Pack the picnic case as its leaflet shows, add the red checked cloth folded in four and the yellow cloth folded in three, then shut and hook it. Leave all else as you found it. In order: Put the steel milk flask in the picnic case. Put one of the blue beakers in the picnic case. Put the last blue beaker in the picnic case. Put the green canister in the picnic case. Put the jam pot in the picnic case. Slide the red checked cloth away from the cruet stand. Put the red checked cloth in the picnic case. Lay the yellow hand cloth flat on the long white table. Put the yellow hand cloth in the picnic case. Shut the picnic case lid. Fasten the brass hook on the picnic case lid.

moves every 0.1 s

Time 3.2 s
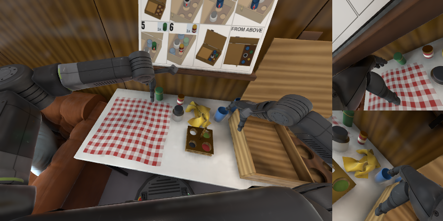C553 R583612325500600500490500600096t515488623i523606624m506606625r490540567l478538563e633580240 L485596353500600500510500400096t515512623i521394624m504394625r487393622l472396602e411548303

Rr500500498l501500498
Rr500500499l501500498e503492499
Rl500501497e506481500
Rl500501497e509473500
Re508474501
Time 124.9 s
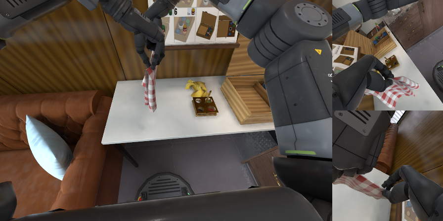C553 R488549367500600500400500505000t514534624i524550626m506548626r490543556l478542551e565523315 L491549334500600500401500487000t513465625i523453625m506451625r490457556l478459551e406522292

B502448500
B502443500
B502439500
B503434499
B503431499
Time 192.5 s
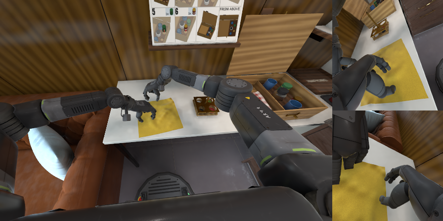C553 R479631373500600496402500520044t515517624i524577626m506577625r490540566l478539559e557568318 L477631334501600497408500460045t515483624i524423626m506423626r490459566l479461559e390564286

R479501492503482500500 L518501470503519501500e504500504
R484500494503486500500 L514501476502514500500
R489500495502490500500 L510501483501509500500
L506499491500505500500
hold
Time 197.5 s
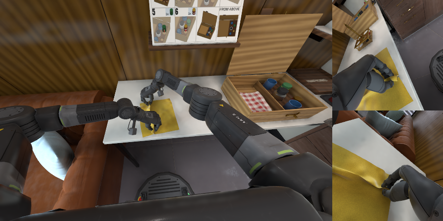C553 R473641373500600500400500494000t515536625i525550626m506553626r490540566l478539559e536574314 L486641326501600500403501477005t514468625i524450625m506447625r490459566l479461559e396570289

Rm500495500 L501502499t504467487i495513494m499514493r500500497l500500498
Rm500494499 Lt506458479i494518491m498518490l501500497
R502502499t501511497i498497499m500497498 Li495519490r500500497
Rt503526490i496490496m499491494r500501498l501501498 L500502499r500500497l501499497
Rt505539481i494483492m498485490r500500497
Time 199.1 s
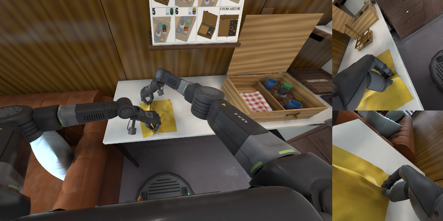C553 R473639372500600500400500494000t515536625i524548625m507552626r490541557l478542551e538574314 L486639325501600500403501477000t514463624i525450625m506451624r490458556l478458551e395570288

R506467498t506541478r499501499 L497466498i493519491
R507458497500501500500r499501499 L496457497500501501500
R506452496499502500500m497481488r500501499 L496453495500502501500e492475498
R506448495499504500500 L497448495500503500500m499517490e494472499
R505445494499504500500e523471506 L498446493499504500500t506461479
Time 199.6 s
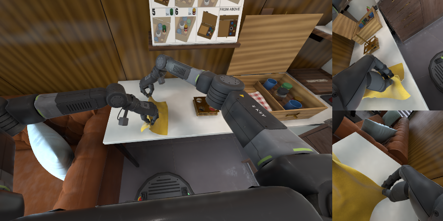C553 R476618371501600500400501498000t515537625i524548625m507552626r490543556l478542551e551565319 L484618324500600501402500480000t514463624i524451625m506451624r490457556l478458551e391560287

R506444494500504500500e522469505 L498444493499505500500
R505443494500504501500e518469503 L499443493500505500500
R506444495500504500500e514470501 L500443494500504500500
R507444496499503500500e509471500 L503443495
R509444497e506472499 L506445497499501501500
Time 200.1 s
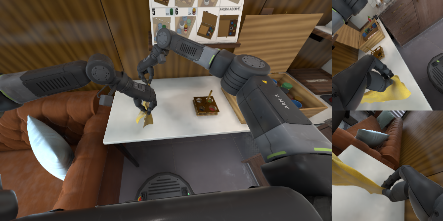C553 R478591369500600500400500504000t515536625i524548625m507552626r490543556l478542551e559550320 L483591321500600500401500486000t514463624i524451625m506451624r490457556l478458551e389547286

R511443499e504472498 L509444499
R511443500e500472497 L511444500500501500500
R511444500500500500500e497471497 L512444500
R511446500 L512446500
R510451500 L511451500
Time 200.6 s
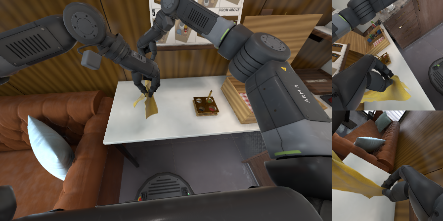C553 R483565370500600500400500504000t515536625i524548625m507552626r490543556l478542551e560537319 L488565321500600500401500487000t514463624i524451625m506451624r490457556l478458551e394534289

R508461500 L508461500
R505472499 L505473500
R503486499 L503486499
hold
hold
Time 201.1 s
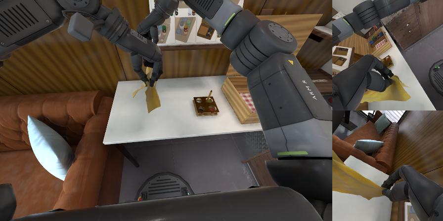C553 R485556370500600500400500504000t515536625i524548625m507552626r490543556l478542551e558531318 L490556322500600500401500487000t514463624i524451625m506451624r490457556l478458551e398529290

hold
hold
hold
hold
R501500498
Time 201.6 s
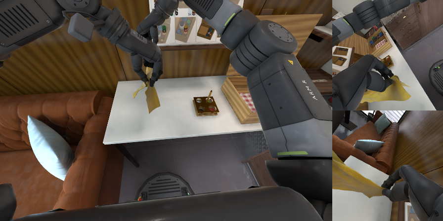C553 R485556370500600500400500504000t515536625i524548625m507552626r490543556l478542551e558531318 L490556322500600500401500487000t514463624i524451625m506451624r490457556l478458551e398529290

hold
hold
hold
hold
hold
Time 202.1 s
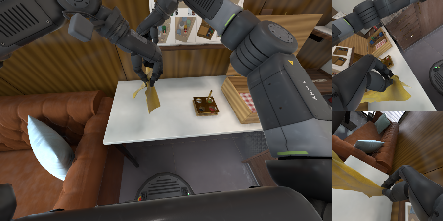C553 R485556370500600500400500504000t515536625i524548625m507552626r490543556l478542551e558531318 L490556322500600500401500487000t514463624i524451625m506451624r490457556l478458551e398529290

hold
hold
B500499500
B500495500
B500487500
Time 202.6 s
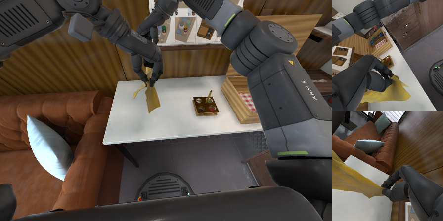C553 R485556370501600500400501504000t515536625i524548625m507552626r490543556l478542551e559531318 L490556322501600500401501487000t514463624i524451625m506451624r490457556l478458551e398529290

B501479500
L505499499500500501500 B501470500
L505499500 B501462500
B501455500
B502449500
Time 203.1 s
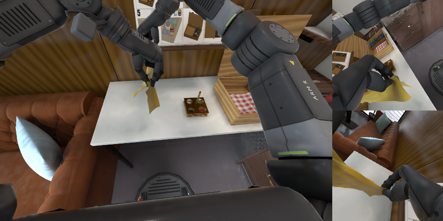C553 R485556370500600500400500504000t515536625i524548625m507552626r490543556l478542551e557531318 L490556322500600500401500487000t514463624i524451625m506451624r490457556l478458551e396529291

B502443500
B502438500
B501434499
B502430500
B502429500
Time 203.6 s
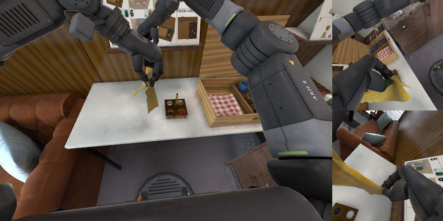C553 R485556370500600500400500504000t515536625i524548625m507552626r490543556l478542551e555531318 L490556322500600500401500487000t514463624i524451625m506451624r490457556l478458551e395529290

B502428500
B502427500
B502429500
B502430500
B502433499
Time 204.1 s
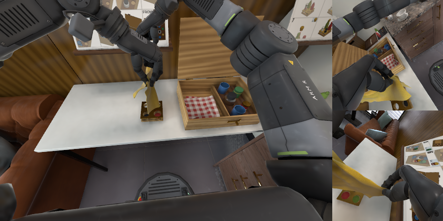C553 R485556370500600500400500504000t515536625i524548625m507552626r490543556l478542551e554531318 L490556322500600500401500487000t514463624i524451625m506451624r490457556l478458551e394529290

B502436500
B502441500
B501446500
B501452500
B501461500
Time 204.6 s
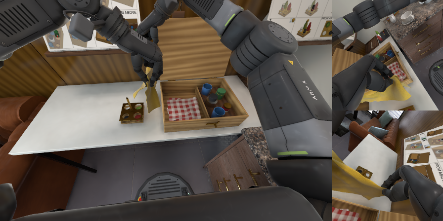C553 R485556370500600500400500504000t515536625i524548625m507552626r490543556l478542551e555531318 L490556322500600500401500487000t514463624i524451625m506451624r490457556l478458551e395529290

B501468500
R497499499 B501476500
B501484500
B500492500
hold
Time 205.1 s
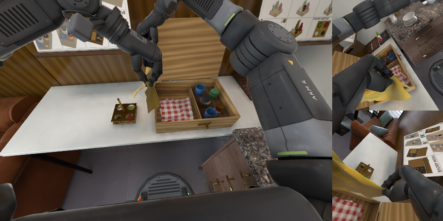C553 R484556370500600499400500504000t515536625i524548625m507552626r490543556l478542551e557531318 L489556322500600500401500487000t514463624i524451625m506451624r490457556l478458551e397529290

hold
hold
hold
hold
hold
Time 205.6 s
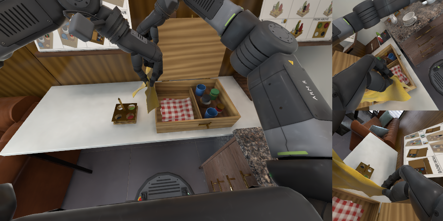C553 R485556370500600500400500504000t515536625i524548625m507552626r490543556l478542551e558531318 L490556322500600500401500487000t514463624i524451625m506451624r490457556l478458551e398529291

hold
hold
hold
hold
hold
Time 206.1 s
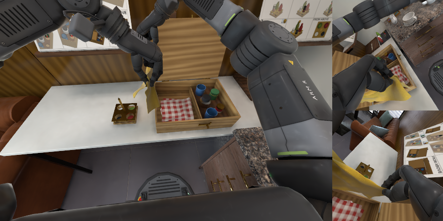C553 R485556370500600500400500504000t515536625i524548625m507552626r490543556l478542551e558531318 L490556322500600500401500487000t514463624i524451625m506451624r490457556l478458551e398529291

hold
hold
hold
R508500500 L508500500
R517502502 L517502502
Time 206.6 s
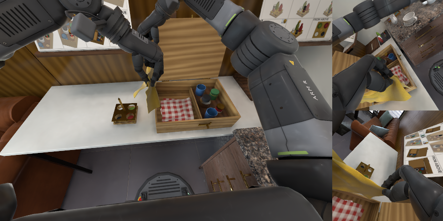C553 R486556370500600500400500504000t515536625i524548625m507552626r490543556l478542551e559531318 L491556322500600500401500487000t514463624i524451625m506451624r490457556l478458551e399529291

R532504505 L532504505
R543506507 L543506508
R552506509 L551507509e542495522
R554507509 L554507509e544495520
R554507509 L554507509e547495518
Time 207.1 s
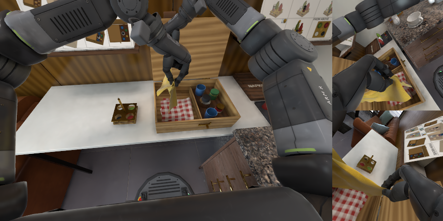C553 R507560374500600500400500504000t515536625i524548625m507552626r490543556l478542551e572535317 L512560326499600499401499487000t514463624i524451625m506451624r490457556l478458551e414527300

R552509509 L552509509e547499516
R546515510 L546515510e542504513
R538523510 L538524510e534512511
R527534511 L527535512e526519510
R519543512 L518543513e519523509
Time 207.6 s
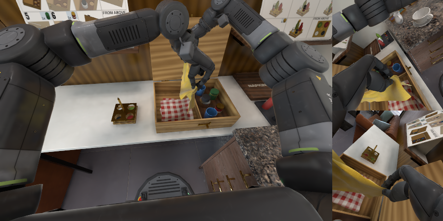C553 R526571380500600500400500504000t515536625i524548625m507552626r490543556l478542551e582541316 L531571332499600500401499487000t514463624i524451625m506451624r490457556l478458551e433530306

R512549513 L513549513e514526507
R510550512 L510550512e511528506
R505547510 L505548509e508528505
R499545506 L498545507e500528503
R488539502 L489539502e491524501
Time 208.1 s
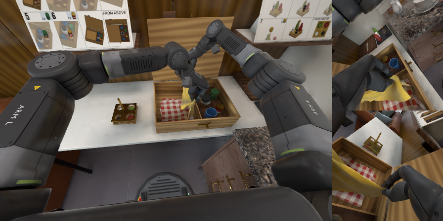C553 R529595385500600499400500504000t515536625i524548625m507552626r490543556l478542551e581552316 L534595337500600500401500487000t514463624i524451625m506451624r490457556l478458551e438543309

R480534499 L480533499e483519499
R472524497 L472524497e476513497
R468518495 L467518496e471510495
R465512495 L464513496e468508493
R464509495 L464510495e469506492
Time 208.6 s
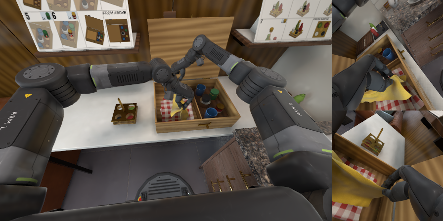C553 R516606384500600499400500504000t515536625i524548625m507552626r490543556l478542551e575558318 L521605336500600500401500487000t514463624i524451625m506451624r490457556l478458551e426550307

R465510495 L465511495
R468514495 L468514495
R474520496 L474520497
R480523497 L480524498
R489523498 L489524498
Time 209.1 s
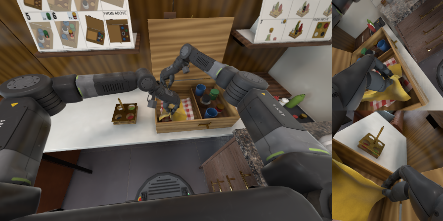C553 R503615383500600499400500504000t515536625i524548625m507552626r490543556l478542551e566562319 L508615335500600500401500487000t514463624i524451625m506451624r490457556l478458551e415555303

R498519499 L498519499
R508513500 L509514500e510505504
R518512500e509503499 L518512500
R525512501 L524511501
R527513501 L527513501
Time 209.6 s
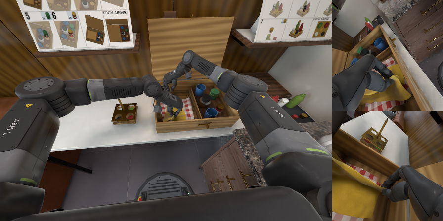C553 R509622384500600500400500504000t515537625i524548625m507552626r490543556l478542551e567565318 L514622336500600500401500487000t514463624i524451625m506451624r490457556l478458551e419558305

R526517501 L525517501
R522519501 L522519501
R519521500 L519520501
R516519500 L517520500
R512515499 L512516500
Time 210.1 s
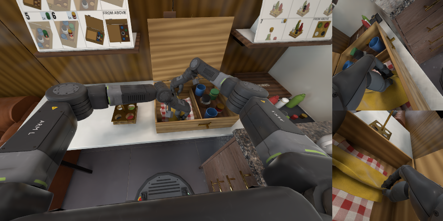C553 R519632385500600499400500504000t515537625i524548625m507552626r490543556l478542551e570570317 L524632337500600499401500487000t514463624i524451625m506451624r490457556l478458551e430564307

R508509500 L507510500
R503504499 L503504500
hold
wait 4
R499498499
R498498499 L498498499
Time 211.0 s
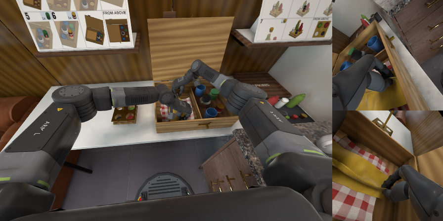C553 R521634385500600500400500504000t515537625i524548625m507552626r490543556l478542551e570572316 L526634337500600500401500487000t514463624i524451625m506451624r490457556l478458551e432566307

hold
hold
hold
R501498499 L501500499
R503499499 L503500499
R506500499 L506500499
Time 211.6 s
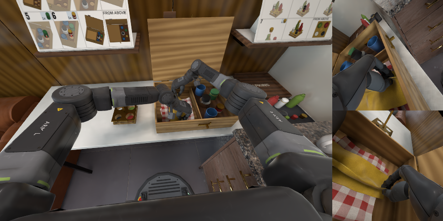C553 R521634385500600500400500504000t515537625i524548625m507552626r490543556l478542551e570571316 L526634337500600500401500487000t514463624i524451625m506451624r490457556l478458551e432567307

R508501499 L508500500
R508500499 L508501500
R506499499 L506500499
hold
R500499499 L500499499
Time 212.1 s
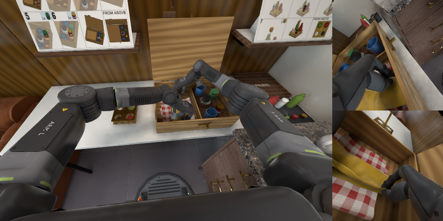C553 R524634385500600500400500504000t515537625i524548625m507552626r490543556l478542551e571572316 L529634337500600500401500487000t514463624i524451625m506451624r490457556l478458551e435567307

hold
hold
hold
Rt505537482i495485493m498484490r500500501 Lt505465482i495515492m499514491r500500501l500500501
Rt502519491i499501499m499496495r500500503l500500502 Lt503482493i498500499m500502497r500501504l501502504
Rt501497499i501514501m500511499r500498508l501498503 Lt501503499i501486500m501487500r500502509l501502506
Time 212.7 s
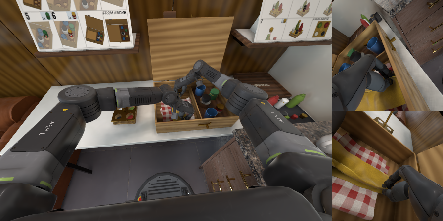C553 R524635385500600499400500504000t514537625i523550625m506552625r490542557l478542551e571572316 L529634337500600500401500487000t514463624i523450625m506450624r490458557l478459552e435567307

Rt501488500i501518500m501516500r500499506l501497507 Lt501512500i501484501m500482501r500501506l501502506
Rt501484501i500518499m500516501 Lt501515501i501482500m500482501l500501504
Rt500489501i500510499m500509501r500500502 Li500490500m500490501r500500502l500501503
Rt500497500i500503500m500502500r500500502l500500502 Lt500504500i500497499m500498500r500500502l500500502
hold
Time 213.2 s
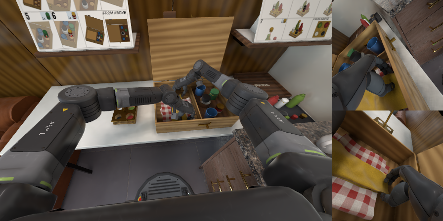C553 R524635385500600500400500504029t515525624i524569625m507569625r490541564l479539559e571572316 L529634337500600500401500487030t515475624i524431625m506431625r490459565l478461559e435567307

Rm500499500r500500502 Lt500499500i500501500r500501501
Ri500499500r500499501 Lr500501501
Lt500497500m500501500
Lt501492498i499503499m500503499r500500498l500500498
R499495498 Lt501489498i499505499m500505499r500500497l501500497
R499489498 Lt500493498
R500480499 L499495499t499506502i501498501m500498501r500500502l500500502
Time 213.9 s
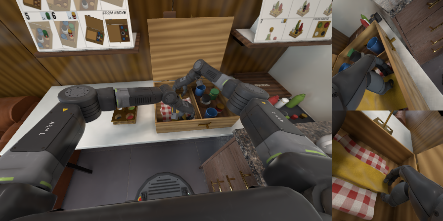C553 R524633385500600500400500504028t515525624i524568625m507569625r490540566l479539559e572571316 L529635337500600500401500487015t516466622i523436624m506436624r490460563l479461557e435567307

R500471499 L499489499t499509502i501496501m500496501r500500502l500500502e500491502
R500466498 L500480499r500500502
R500463498 L500471499r500500501l500500501
R511468495500501500500e519484498 L499466499
R529473490500503500500e536486491 L499464499
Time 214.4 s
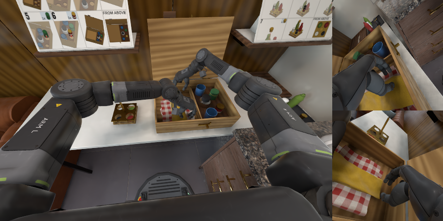C553 R525619385500600500400500504028t515525624i524568625m507569625r490540566l479539559e578565316 L529625337500600500401500487028t515474624i524432625m506432625r490460566l478461560e434561308

R547481485500505500500e550491484 L496464505498497498500t500503500i500497500m500497500
R554484482499506500500e551494479 L493462516496492495500
R556486482499506500500 L488461527494487492500t500503500
R555485482499506500500 L485460532493485490500
R554487482500506500500 L483462533493484489500
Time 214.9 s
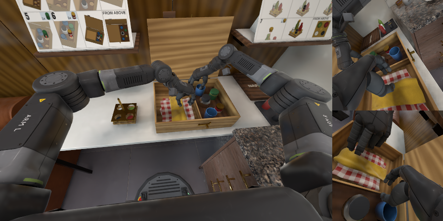C553 R550611378500600500401500513028t515525624i524568625m507569625r490540566l479539559e601561306 L526607346509599494404507472034t515477624i524429625m506429625r490460566l478461560e429555308

R554488481500506500500 L485463532494484489500e489493498
R555490480500506500500 L486463531495484489500e490491498
R556490480500506500500 L486462530495484489500
R555491480500506500500e528492471 L485463529496483489500
R555491481500506500500 L485464529496483488500
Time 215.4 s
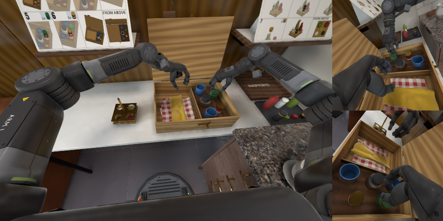C553 R577607369500600500403500524028t515525624i524568625m507569625r490540566l479539559e618559292 L520589361530595490418520447034t515478624i524429625m506429625r490460566l478461560e423552307

R555491481500506500500 L485464529497483488500
R555491481499506500500 L486465529498483488500
R556491480499506500500 L487465528499483489500
R556491480500506500500 L487465528499483489500
R556491480500507499500 L486465527499483489500e496485498
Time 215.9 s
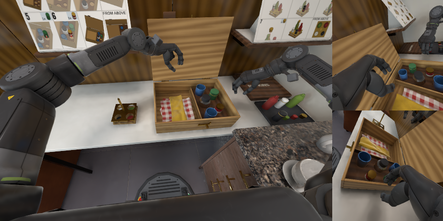C553 R604603360500600500406500533028t515525624i524568625m507569625r490540566l479539559e628556279 L514573376549587498441531426034t515478624i524429625m506429625r490460566l478461560e420548305

R554491480500506499500 L486465526500483489500e497482498
R549491482500506500500 L486466526500483489500
R538493486500504500500 L487466525500483489500
R525496490500503500500 L487468526501482489500
R511497496 L487467525502482489500
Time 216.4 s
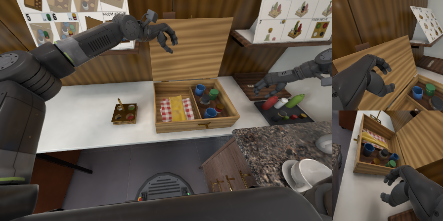C553 R625601353499600500409499541028t515525624i524568625m507569625r490540566l479539559e631555272 L509557390563577514471539413034t515478624i524429625m506429625r490460566l478461560e418540305

Re500500502 L487467525502482490500e506475498
L487466525502482490500e510472498
L488467525502482490500
L488467525503482490500
L488470527503482490500
